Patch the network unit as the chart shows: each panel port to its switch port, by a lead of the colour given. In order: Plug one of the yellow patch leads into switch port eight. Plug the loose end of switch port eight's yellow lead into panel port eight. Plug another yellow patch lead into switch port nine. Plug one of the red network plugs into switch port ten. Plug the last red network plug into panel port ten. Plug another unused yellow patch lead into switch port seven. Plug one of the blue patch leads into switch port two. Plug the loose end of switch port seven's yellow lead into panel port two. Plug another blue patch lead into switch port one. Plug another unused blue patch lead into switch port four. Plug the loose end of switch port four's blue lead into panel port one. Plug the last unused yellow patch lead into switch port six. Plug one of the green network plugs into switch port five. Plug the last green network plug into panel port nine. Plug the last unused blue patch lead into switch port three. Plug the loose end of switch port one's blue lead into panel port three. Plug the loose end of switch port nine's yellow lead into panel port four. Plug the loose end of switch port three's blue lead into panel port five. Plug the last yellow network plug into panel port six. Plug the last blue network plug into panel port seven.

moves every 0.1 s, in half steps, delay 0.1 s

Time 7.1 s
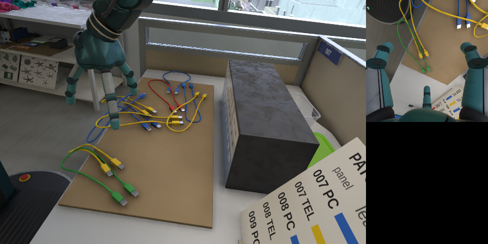C535 R459568361500600500600500492148t500416653i573542653m427542653e418486375

hold
R503508512502500497500t500506500i495497500m505497500
R505520532507498495500t500512500i490494500m510494500
R504532559512496491500t500511500i490494500m510494500
R504542585517494491500t500509500i491495500m509495500
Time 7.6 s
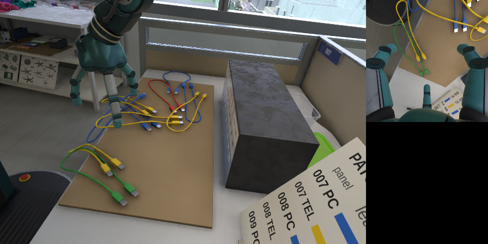C535 R460571365502600503600498493134t500425653i565538653m435538653e417487376

R502542601520494490500t500506500i491495500m509495500
R497532607521494489500t500505500i491495500m509495500
R490526609521494489500t500505500i491495500m509495500
R484522610523494490500t500507500i491495500m509495500
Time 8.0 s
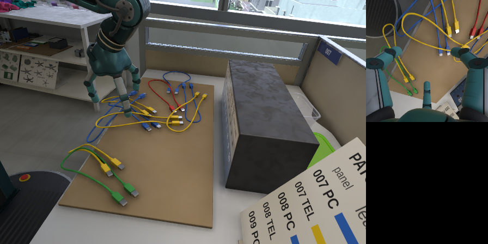C535 R460579387509598518600491497111t500433653i554531653m446531653e413494383

R480516609523494487500t500508500i490494500m510494500
R476512608523494487500t500508500i490494500m510494500
R470506609523494487500t500508500i490494500m510494500
R467500609521494486500t500508500i490494500m510494500
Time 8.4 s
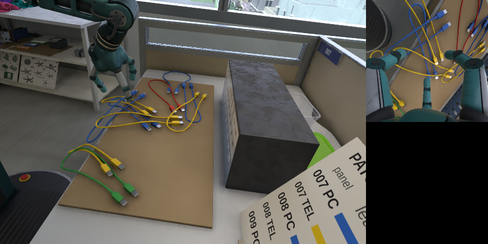C535 R455582411516593534599484499087t500443653i543525653m457525653e402505392

R461494607520494488500t500508500i489494500m511494500
R458488605520494488500t500509500i489494500m511494500
R462486590519494489500t500512500i489493500m511494500
R467486571515494491500t500512500i489493500m511493500
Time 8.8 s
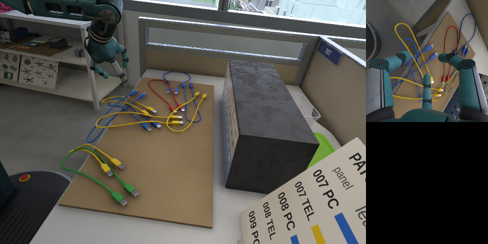C535 R447580435522585547597475500061t500454653i530517653m470517653e388514398

R478490547511496493500t500513499i489494499m511494499
R486494527508498496500t500513499i494497499m506497499
R493498512t500513500i496498500m504498500
Rt500511500i498499500m502499500
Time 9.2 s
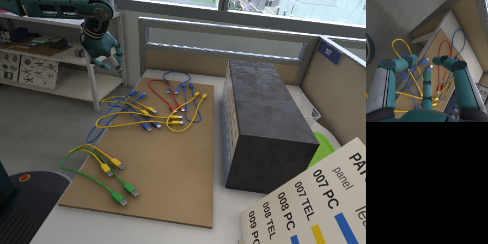C535 R442578444524581553596471501033t500471652i519511652m480511652e382517400

Rt500507497i487493495m513493495
Rt500502500i499500500m501499500
Rt500505498i494496497m506496497
Rt500514495i487492492m513492492
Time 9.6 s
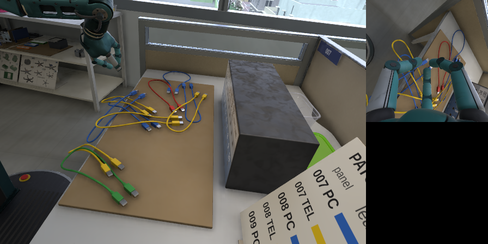C535 R442578444524581553596471501018t500479651i513508651m487508651e381517400

Rt500500501i504502502m496502502
B503500500
B512500500
B523500501
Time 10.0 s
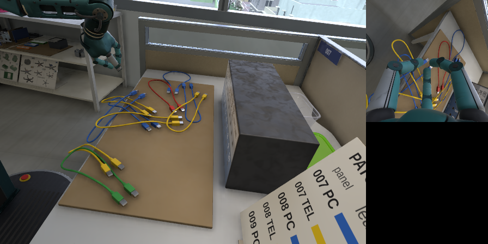C535 R443578444525581553596471501019t500481652i515509652m485509652e382517400

Ri502501500m498501500 B534500501
B545500501
B554500501
B559500502
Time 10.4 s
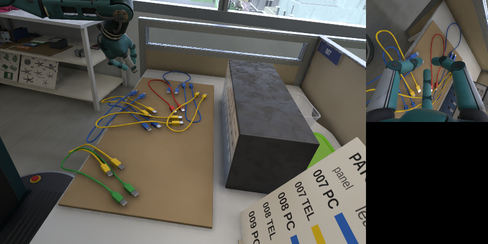C535 R459578443525581553596470501024t500480652i518510652m483510652e395517399

B564500502
B566500502
B567500502
B565500502
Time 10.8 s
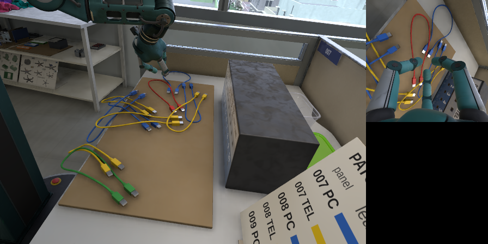C535 R486578441524581554596471501024t500480652i518510652m482510652e422517397

B561500502
B555500501
B547500501
B537500501
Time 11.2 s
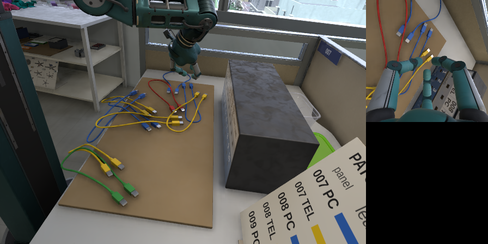C535 R512579440523581554596471502024t500480652i518510652m482510652e448517395

B526500501
B515500500
hold
hold
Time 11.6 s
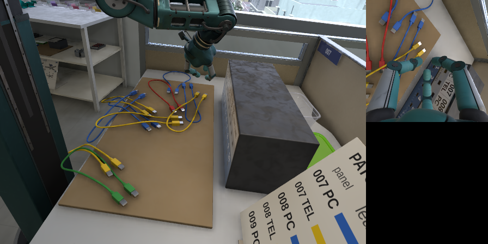C535 R522579440523581554596471502024t500480652i518510652m482510652e460517395

hold
hold
hold
hold
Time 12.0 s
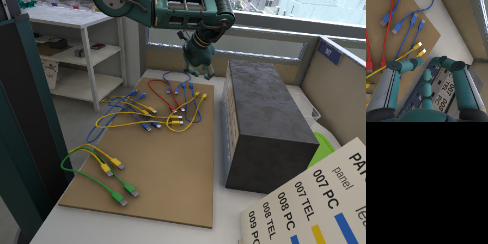C535 R520578440524581554596471502024t500480652i518510652m482510652e460517394

hold
hold
hold
R500504500
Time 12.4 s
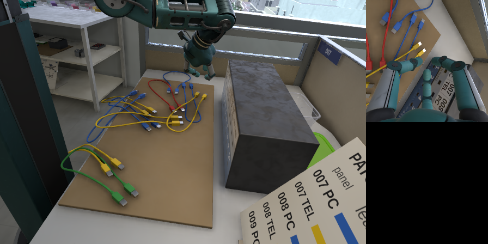C535 R521578440524581554596471502024t500480652i518510652m482510652e460517394

R500516500e500516500
R500532500e500534500
R500544500e500544500
R500546500e502542501
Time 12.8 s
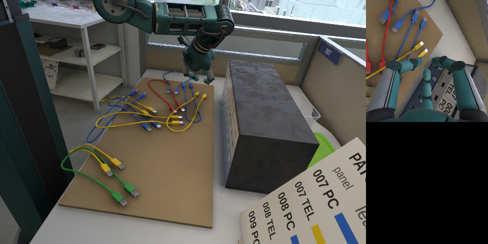C535 R521583439524581554596471502024t500480652i518510652m482510652e460520394

R500542500e500540500
R500528500e500536500
hold
hold
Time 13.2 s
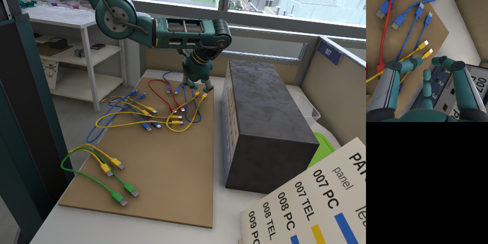C535 R521591440524581554596471502024t500480652i518510652m482510652e460529394

R500500500
hold
hold
R515524520
R527548537
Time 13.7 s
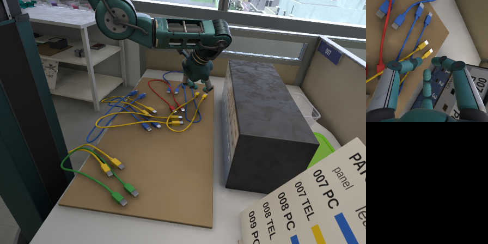C535 R521591440524581554596471502024t500480652i518510652m482510652e460529394

R526554538500498500500
R516550528
R508540516
R503530510
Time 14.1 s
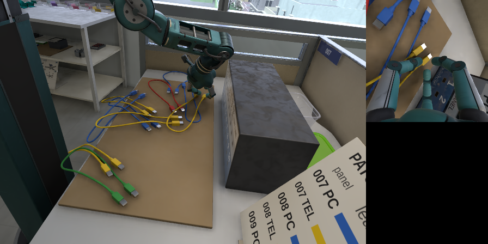C535 R526601447523581554596471503024t500480652i518510652m482510652e471523399

R499516504
R500508500
Rt500503501i496498500m503498500
hold
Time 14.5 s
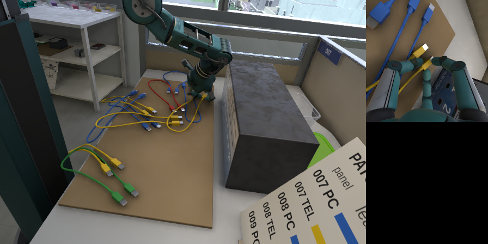C535 R526605448523581554595470503023t500481651i518510652m483510652e474521401

Rt500503501i496498500
Rt500504501i496497500m499500501
Rt500499500i496498500
Rt500498500i496497500
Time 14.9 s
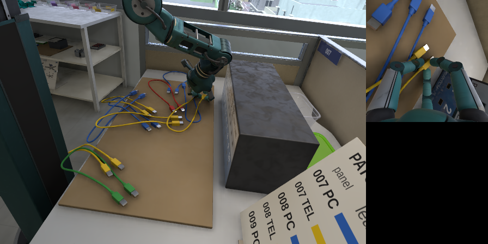C535 R525605448523581554596471503016t500485652i513508653m485509652e474521401

Ri495497500
Ri495497500m499501500
Rt500501500i497498498m502499499
Rt500505498i493496495m507496496
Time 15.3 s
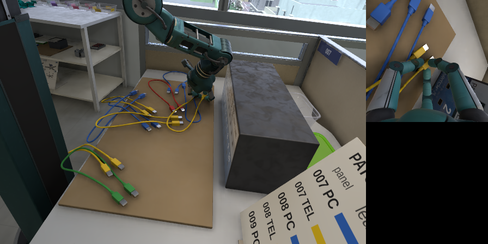C535 R526605448523581555596471503014t500483652i510506653m484509652e474521401

Rm507496497
R502508501
hold
R500508500
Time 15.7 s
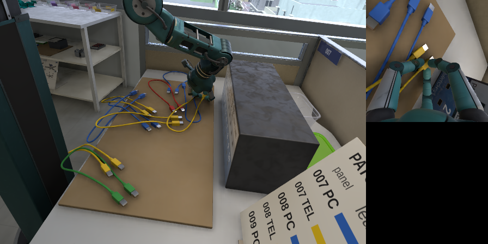C535 R526605448523580555596471503012t500484652i509505652m486508651e474521401

hold
hold
R503502500
R504496501
R505490504
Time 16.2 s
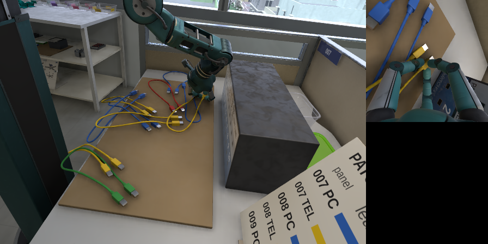C535 R526605448523581554596471503011t500484652i508505651m486508651e474521401

R503486502500502500500t500505498i496498498m507496497
R502484501t500506497m508495496
R502482501t500508497m509494495
R503478502m509494495
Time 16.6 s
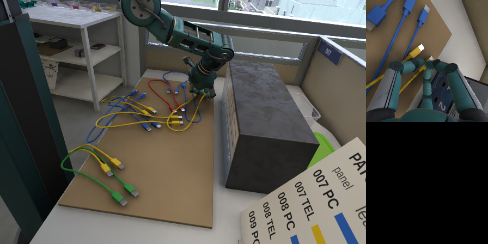C535 R527602449524581554596471502008t500484652i505503649m487508652e473522401

R503474502502500501500m509493495
R503464502m509493494
R503454500m509493494
R498440493500502500500t500508496i498499500m509492495
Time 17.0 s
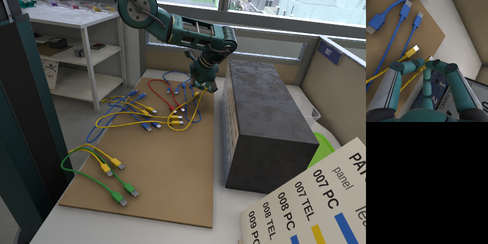C535 R528595449523580555596471502007t500485652i505503649m487508651e471523400

R495432483501506498500t500509495i497498499m510492494
R498432458505518494500t500510495i496497498m511490493
R499440430507530491500t499511494i495497497m513489491
R496456408509540492500m513489491
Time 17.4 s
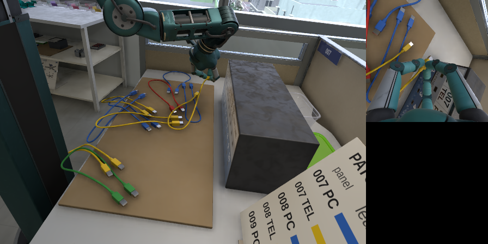C535 R527581443531579553595468492006t500485652i504502650m487508651e464527396

R496472395508544493500t499511494m513489491
R493486393505546494500m512488492
R490492393505548494500t499511495i496498498m512488492
R487496393505552494500t499511494m512488491
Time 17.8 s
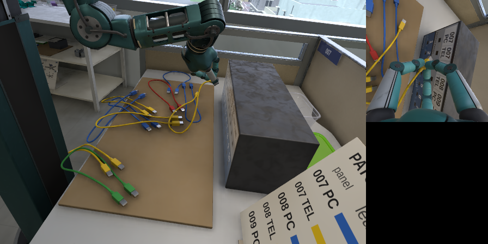C535 R527575421550574544585465461006t500485651i503502649m487508651e449533388

R485498394503552492500t499511494i497498498m512488491
R483502395502554491500t499511494m512487491
R483510395502554491500t499511495i498499499m512488492
R481524398502554494500t499511494m512487491
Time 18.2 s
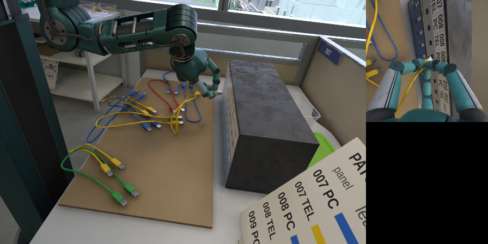C535 R524575397568570523562463431006t500485651i503502649m487507651e434535386

R482538404501552496500t499511494m512487491
R487558416500548497500t499512494i499499499m512487491
R493574431500542500500t499511495i499499500m511487492
R506570457500528500500t499511495i499500500m511487492
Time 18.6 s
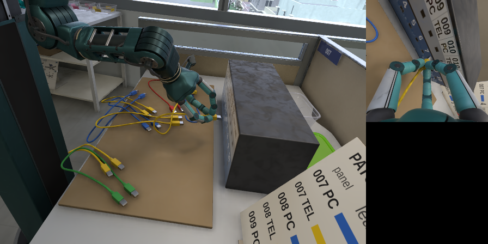C535 R521584377573568498532463413006t500485651i503502649m487507651e425535389

R517558478500512500500t499511494m512487491
R519538492t499512494m512486491
R512522497499502502500t499512494i500500501m512486491
Rt499509495i501501501m509488493
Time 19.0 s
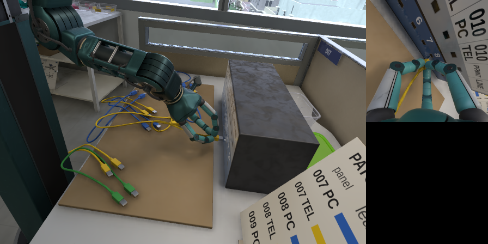C535 R524595372573568492525463410006t500485651i504502650m487507651e427536388

Rt499507496i502501501m507490495
Rt499508496m508490494
Rt499509496m509490494
Rt499509496m508490494
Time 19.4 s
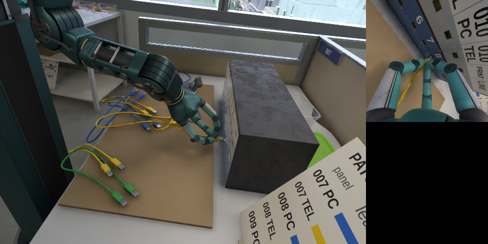C535 R525595372572568491524463410008t500485651i505503651m487507651e428536387

Rt499509496m508490494
R501502498t499509496m508490494
R502506497502500497500t499509496m508490494
R505510494504500495500t499509496m508490494
R507508495t499509496m508490494
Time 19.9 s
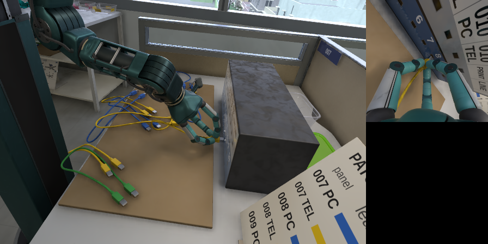C535 R525596372573568491524463410008t500485651i506503651m487507651e428536387

R510504497t499509496m508490494
R510500500t499509496m508490494
R511500499t499509496m508490494
R511500499t499509496m508490494
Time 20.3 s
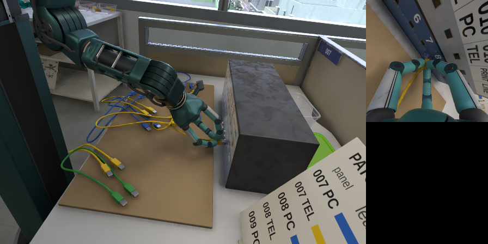C535 R527597371574567492524464410008t500485652i506503651m487508651e430536386

R511500499m509489494
Rt499510495i498499499m510488493
Rt499512494i496498498m512487492
Rt499512493m512487491
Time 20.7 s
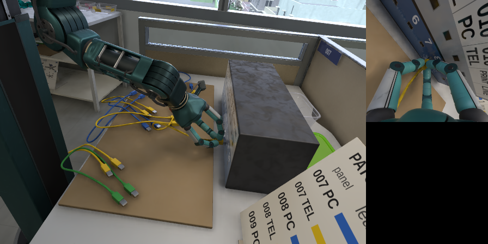C535 R528597371573567492524464410008t500485652i506503651m487508651e431535386

R506500499t499512494m512487491
Rt499511495m511487492
Rt499511495m511487492
Rt499511494m511487492
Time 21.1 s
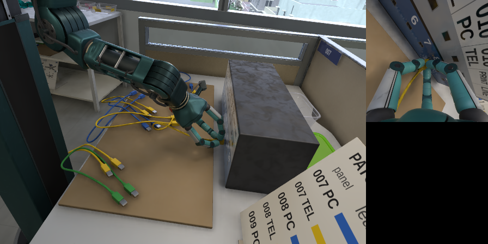C535 R528597371574567492524464410007t500485651i505503651m487507651e432535386

Rt499511494m511487492
Rt499511494i497498498m511487492
Rt499511494m511487492
Rt499511494m511487492
Rt499511495m511487492
R503500500499500494500t499511495m511487492
R503502500499500492500t499511495m511487492
R501502498499500489500t499511494i498499499m511486492
R501500498497500488500t499511494m511486492
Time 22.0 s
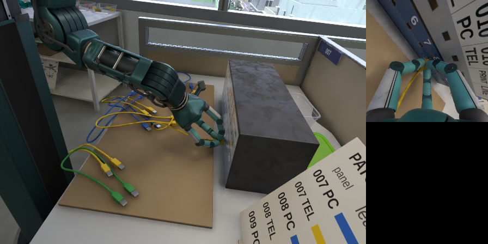C535 R528597371576565492522463410007t500485651i505503650m487507651e431535386

R501500498497500488500t499511495m511486492
R501500498499500489500t499510495i500500501m509488493
Rt499511495i499499500m511487492
R503500500500500497500t499510495i491495493m512488492
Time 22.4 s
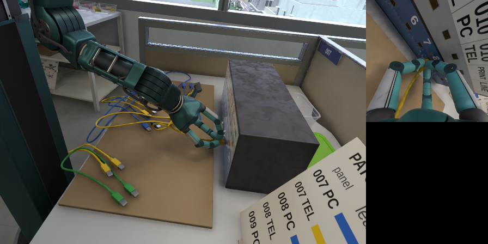C535 R528597371581558491519460410006t500485651i504502650m487507651e428536387

Rt499511495i494497495m511487492
Rt499511495i496497497m511487492
Rt499512494i497498498m512487491
Rt499512494m512486491
Rt499515492i493496495m515484489
Rt499524485i482489485m526479478
R503502500t499531479i474485476m533475468
Rt499531478m533475467
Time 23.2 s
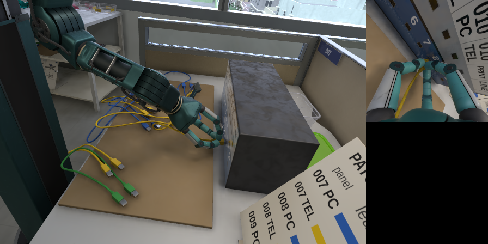C535 R528597371581557491519460410004t500486651i502501648m487507651e428536387

Rt499530478m533475467
R506504499t499530478i476486478m533475467
R508506499t499530479i477487479m533475467
R512506497t499530479m534475467
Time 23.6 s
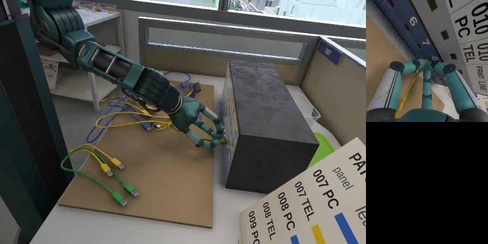C535 R528597371582557491519460410002t500486651i501500647m488507651e428536387

R515506497t499530479m534475467
R518506496t499530478i478487480m534475466
R520506498t499530479i478488481m534474467
R518506496t499529479m534474466
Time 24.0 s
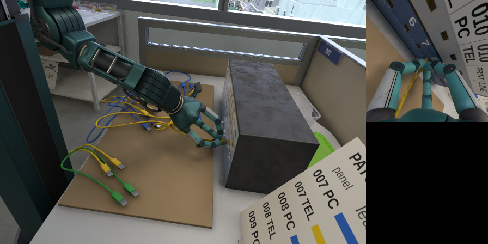C535 R529597371582557491519460410002t500486650i500500646m488507650e429535387

Rt500528481i474485474m535480470
hold
R515508497500500500500t500527482i478487477
Ri482490481
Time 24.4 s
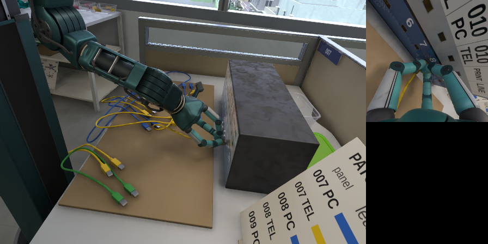C535 R530596371582557491519460410005t500488649i493496642m489506650e430535387

hold
R510510500i483490482m533481471
R504506501t500518489i492495491m525486480
R500502500t500501498i511506504m506496495
R497502500t500489503i525515510m492505502
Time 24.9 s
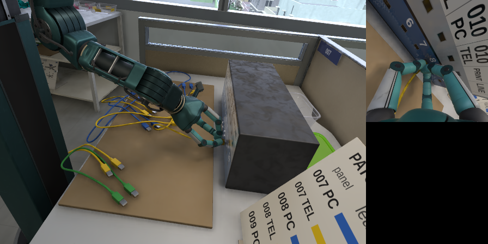C535 R530596371582557491519460410004t500488649i494496642m489506650e430536387

Rt500487504i526515511m490506503
R496508502t500488504
R495510503t500497501i505503502m499501501
R496512502497500500500t500508497i492496497m510494496
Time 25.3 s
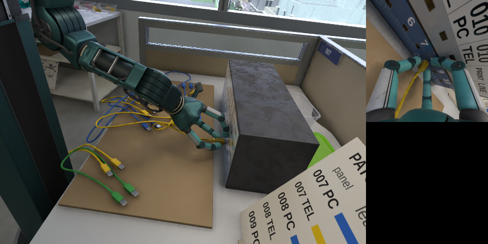C535 R529597371582557491519460410028t500475653i517510651m481511653e429536387

R496512502t500520491i479488488m523487487
R496508502t500527486i469482478m531482477
Rt500521488i477487483m525486481
Rt500516492i483490489m519489487
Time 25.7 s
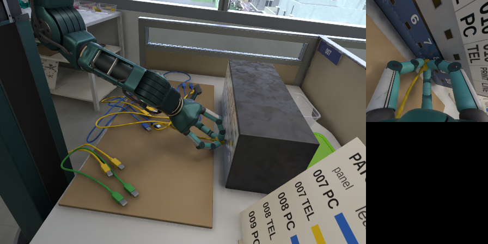C535 R529598371582557491518458411008t500484650i508504647m489506649e429536387

Rt500517491i482490488m521488485
Rt500525484i474485478m529483475
Rt500526483i473485477m531482473
hold
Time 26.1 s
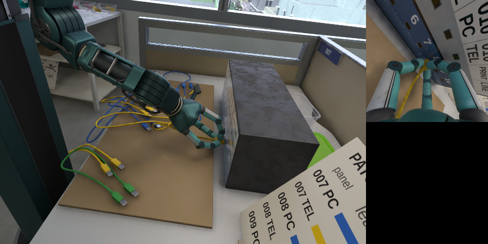C535 R529598371582556491518458411008t500484650i507504647m489506649e428536387

hold
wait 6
R497508500
R497510500m530481473
R501512498m530481473
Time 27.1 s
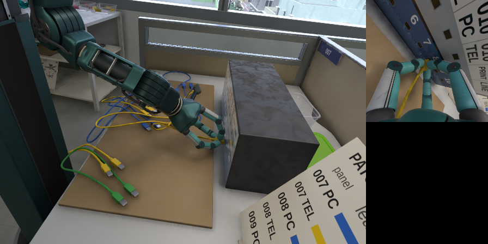C535 R529598371582556490518458411008t500484650i507504647m489506649e428536387

R506510499m530481473
R510510497m530481473
R514512498m530481473
R518512496m530481473
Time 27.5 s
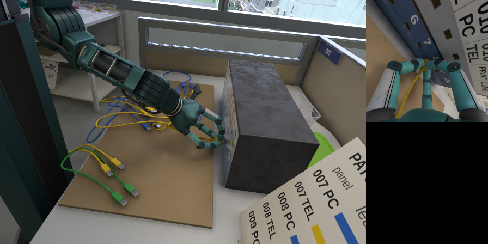C535 R529598371582556491518458411007t500484650i506504647m489506649e429535387

R520510498i476486480m530480473
R520510498i475485478
hold
hold
